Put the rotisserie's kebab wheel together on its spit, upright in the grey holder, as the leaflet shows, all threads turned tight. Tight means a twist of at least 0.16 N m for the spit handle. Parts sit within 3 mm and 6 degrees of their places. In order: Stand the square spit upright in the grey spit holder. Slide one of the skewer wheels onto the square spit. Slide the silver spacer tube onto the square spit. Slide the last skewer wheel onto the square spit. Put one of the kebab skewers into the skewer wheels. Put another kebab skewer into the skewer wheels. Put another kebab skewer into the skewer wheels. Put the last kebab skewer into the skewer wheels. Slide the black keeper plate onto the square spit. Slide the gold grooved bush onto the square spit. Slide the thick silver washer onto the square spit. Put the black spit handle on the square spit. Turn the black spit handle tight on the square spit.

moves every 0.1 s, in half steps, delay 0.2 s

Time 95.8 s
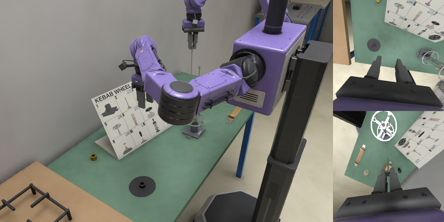C533 R528613565500600501402500481012e606538593 L478636473499600500556501583041e505585394

R473482374497474499500e441488441
R479510402e449498455
R487528437498490501500e463504472
R495528469e477506487
hold
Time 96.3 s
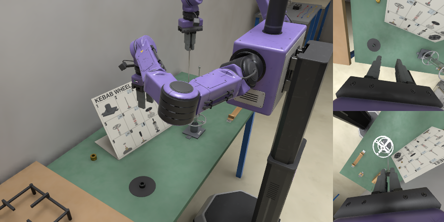C533 R523608542500600500407501464012e595534582 L478636473499600500556501583041e505585394

hold
hold
R499500498
R499500498
hold
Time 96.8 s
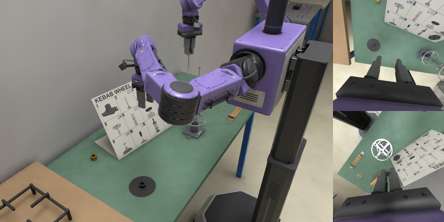C533 R523611539500600500407500463012e593535581 L478636473499600500556501583041e505585394

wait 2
R503500501
R504502500499500503500
R505504502
R505508502
R504510503499500503500
